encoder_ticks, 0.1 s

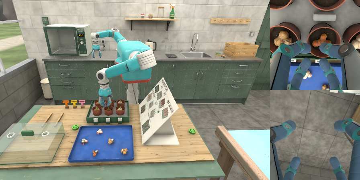R joints 73 101 -62 127 107 -88 -6, 326 -395 246, 0 -1 -100, 64 77 0, 80, tips 0 -46 123, 46 0 123, 0 47 123, -47 0 123. L joints 43 109 -60 131 -86 65 -108, 285 449 129, 0 -1 -100, -81 -59 0, 24, tips 0 19 124, 18 0 123, 0 -18 123, -19 0 123. Torso joints 536. Base. Camera 306 1380 692, -21 -87 -45, -97 22 2
2873,3201,1345,3499,3267,1051,1982,80,0,-46,123,46,0,123,0,47,123,-47,0,123,2532,3293,1371,3536,1074,2789,818,24,0,19,124,18,0,123,0,-18,123,-19,0,123,536,0,0,2048

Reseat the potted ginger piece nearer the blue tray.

2872,3201,1344,3499,3266,1052,1982,80,0,-47,123,47,0,123,0,46,123,-46,0,123,2603,3201,1360,3460,1076,2866,821,31,0,22,123,22,0,123,0,-22,123,-22,0,123,536,0,0,2048
